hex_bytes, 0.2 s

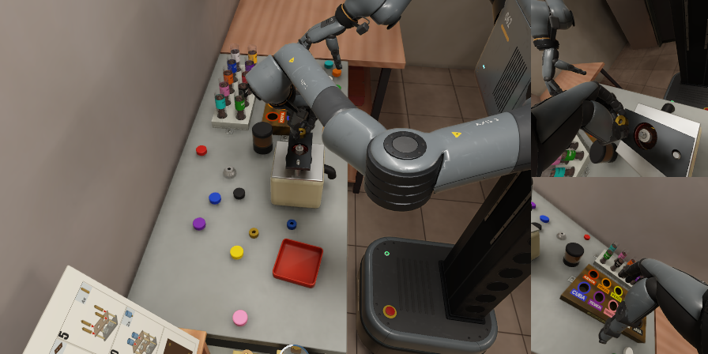R 136 646 967, 0 100 0, -99 0 16, 96, tips 17 -13 122, 29 106 123, 6 107 125, -18 107 121. L 75 666 712, 0 100 -2, -66 -2 -75, 16, tips 16 -29 123, 25 -62 124, 6 -62 124, -13 -41 58. Base. Camera 1642, -2 76 65, 100 2 0

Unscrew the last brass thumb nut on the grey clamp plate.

8008008008008008000008008008008008008008008008008008008007F580780A7EF7FB2F2FC88008008008008008008008008007FE7F67EE800800800
